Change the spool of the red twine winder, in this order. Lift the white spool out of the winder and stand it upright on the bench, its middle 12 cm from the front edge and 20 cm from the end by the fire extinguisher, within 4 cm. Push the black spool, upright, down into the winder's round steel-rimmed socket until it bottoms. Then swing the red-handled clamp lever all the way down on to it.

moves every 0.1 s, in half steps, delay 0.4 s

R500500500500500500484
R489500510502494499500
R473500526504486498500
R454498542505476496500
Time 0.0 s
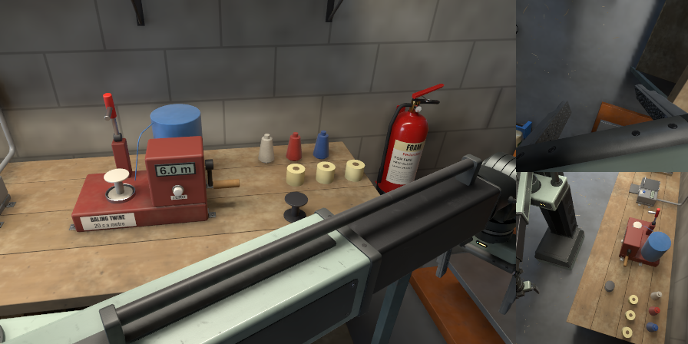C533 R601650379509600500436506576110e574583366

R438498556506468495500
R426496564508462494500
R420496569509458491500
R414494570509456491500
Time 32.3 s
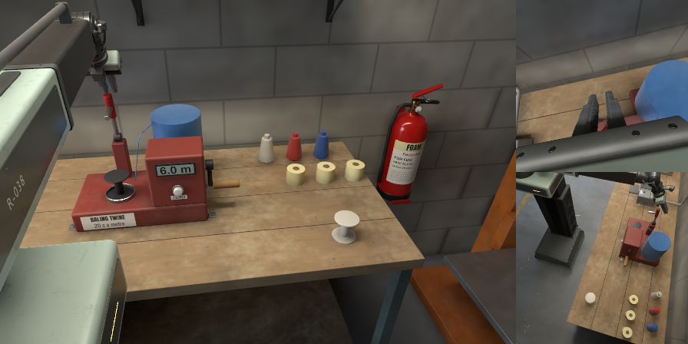C533 R387607525490581558599500516014e399553462

R512518437483500497500
R513516434483500497500
R511514439483500497500
R510512446483500497500
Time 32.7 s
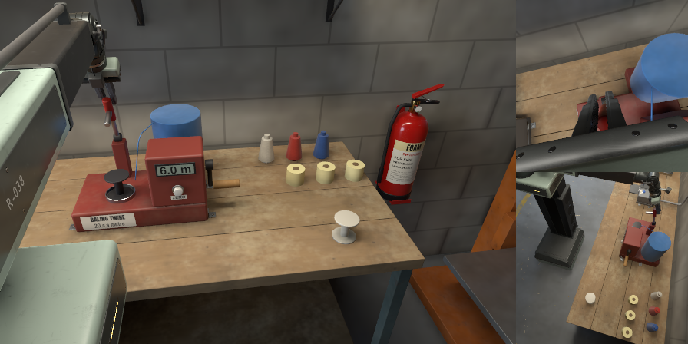C533 R388612514492588546599500516014e399553459

R507508459488500497500
R507504472493500499500
R504502485496500500500
hold
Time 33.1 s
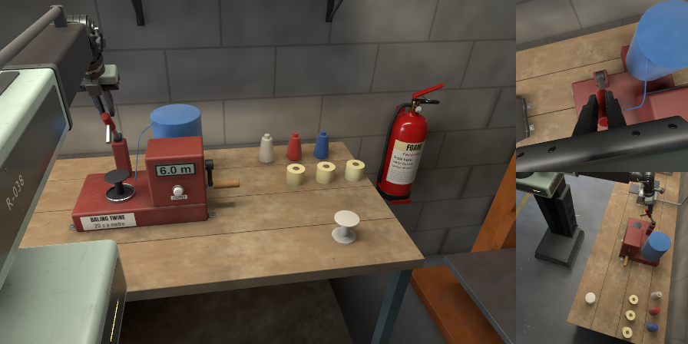C533 R390615501494593535599500516014e400553453

hold
hold
R501510502e499508503
R501524502e499524503
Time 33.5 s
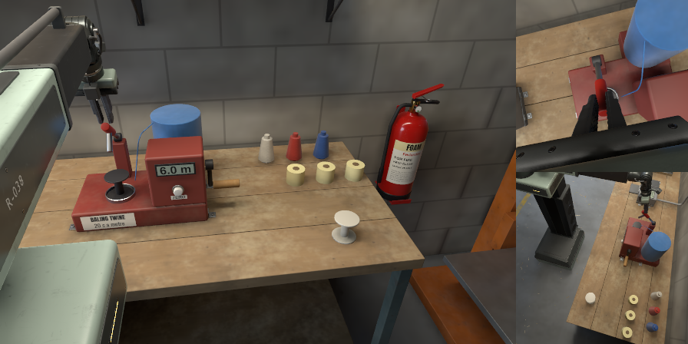C533 R391617494495595529599500516014e400553451

R501540502e499538503
R503554501e498544505
R503558501e497546508
R501558502e499546507
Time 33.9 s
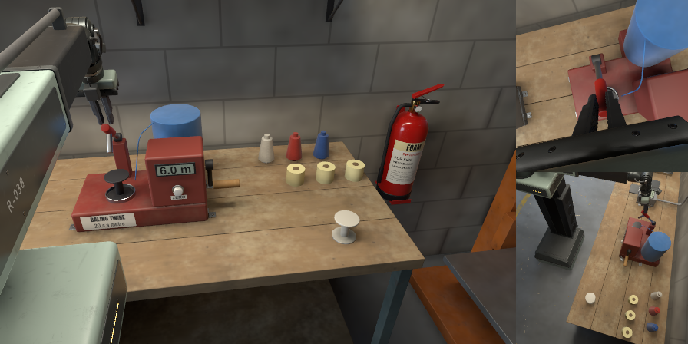C533 R391618494495596529599500516015e400553451

R502556504e497544504
R502556504e499544503
R501550502e499544498
R501536502e501538493
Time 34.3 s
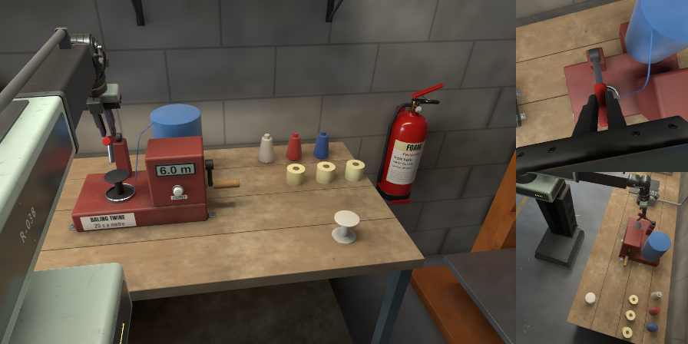C533 R391628494495596528599500516015e400562452

hold
hold
hold
hold
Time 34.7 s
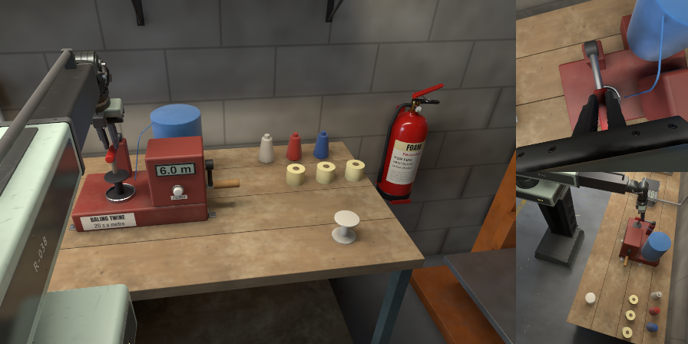C533 R391638494495596528599500516014e400572452

hold
R500500500
R500502500
hold
hold
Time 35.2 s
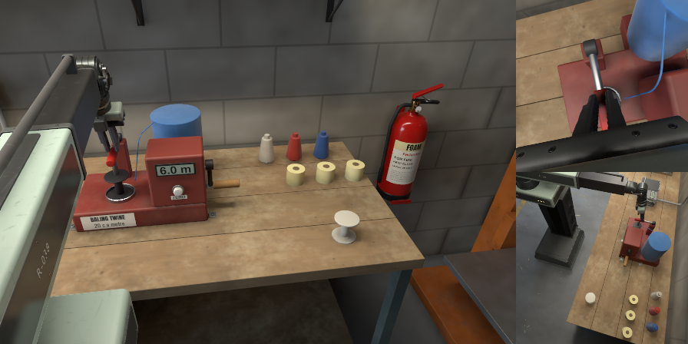C533 R392639494495596529599500516014e401575451

hold
R500496500507500501500
R501490497514500502507
R501482488521500503500
R502476477526500503535
R507476450524500504500
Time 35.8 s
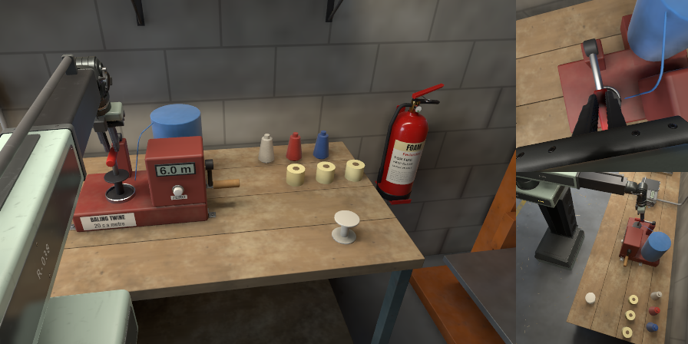C533 R391639494495595530599500516014e401575451

R513480425517500503540
R516486413512500501529
R514492413507500501536
R511498426
